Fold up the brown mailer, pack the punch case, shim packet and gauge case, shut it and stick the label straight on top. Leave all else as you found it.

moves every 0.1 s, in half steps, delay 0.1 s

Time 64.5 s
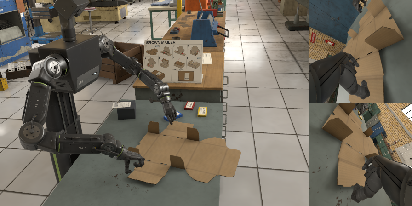C525 R468709525517598486582494557029t513511590i513568591m505537563r492534556l482533550e373645505 L512709631522598498485506599028t513488591i513432592m505463562r492467555l482467550e456648710

R536530468535502484500 L583520561463500514500
R535538476535502484500 L578532552463500514500
R524538488535502484500 L558540530461500514500
R515532496533502483500 L533540510463500514500
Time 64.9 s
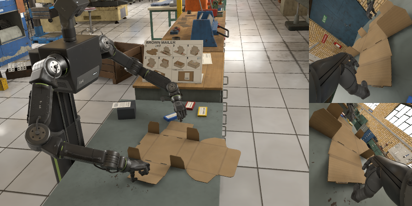C525 R474715520525596508581475553029t513511590i513568591m505537563r492534556l482533550e377648507 L526713641512596476483525595028t513488591i513432592m505463562r492467555l482467550e458648708

R508526503522502488500 L509532493
R504520511512502492500 L496524487489500504500
R505512517 L491514484
R506504521 L489506482
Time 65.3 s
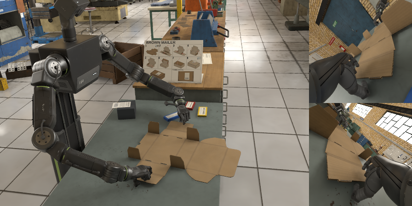C525 R477719522532593520579463548029t513511590i513568591m505537563r492534556l482533550e380655514 L528719639507593463482538591028t513488591i513432592m505463562r492467555l482467550e460655697

R508498524 L488500478t499501500
R508494524 L488494478
R507484519e502490488 L491482480
R505468515 L493468485t501500500
